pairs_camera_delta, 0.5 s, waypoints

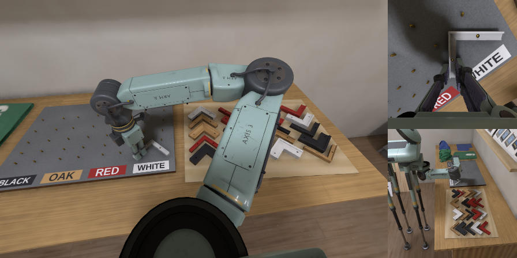R -204 83 561, 0 64 76, 78 48 -40, 14. Base. Head -8 50. Camera 524, 0 -64 -77

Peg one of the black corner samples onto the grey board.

position x=+0 y=-4 z=-5 grip=+3 | head pan=+0.1 tilt=+0.0
